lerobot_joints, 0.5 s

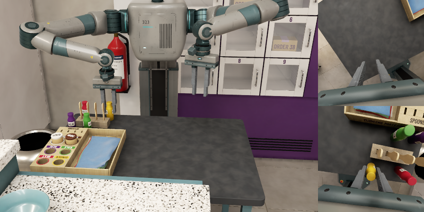R joints 92 50 -114 140 73 -75 96, 390 -226 51, 0 0 -100, -7 -100 0, 35. L joints 112 40 -111 118 -79 76 48, 529 185 199, 1 -1 -100, -43 -91 0, 38. Torso joints 717. Base. Camera 1843 41 731, -91 -2 -41, -2 100 -1
{"right_j1.pos": 91.7, "right_j2.pos": 50.0, "right_j3.pos": -114.0, "right_j4.pos": 140.2, "right_j5.pos": 72.9, "right_j6.pos": -75.0, "right_j7.pos": 96.4, "right_grip.pos": 28, "left_j1.pos": 111.5, "left_j2.pos": 40.4, "left_j3.pos": -110.7, "left_j4.pos": 117.9, "left_j5.pos": -78.9, "left_j6.pos": 76.5, "left_j7.pos": 48.2, "left_grip.pos": 30, "t1.pos": 717.3, "forward.pos": 0.0, "left.pos": 0.0, "turn_left.pos": 0.0}

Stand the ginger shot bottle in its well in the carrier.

{"right_j1.pos": 93.6, "right_j2.pos": 50.6, "right_j3.pos": -112.8, "right_j4.pos": 141.4, "right_j5.pos": 75.1, "right_j6.pos": -75.8, "right_j7.pos": 96.4, "right_grip.pos": 23, "left_j1.pos": 111.5, "left_j2.pos": 40.4, "left_j3.pos": -110.7, "left_j4.pos": 117.9, "left_j5.pos": -78.9, "left_j6.pos": 76.5, "left_j7.pos": 48.2, "left_grip.pos": 30, "t1.pos": 717.3, "forward.pos": -0.1, "left.pos": 0.0, "turn_left.pos": 0.0}
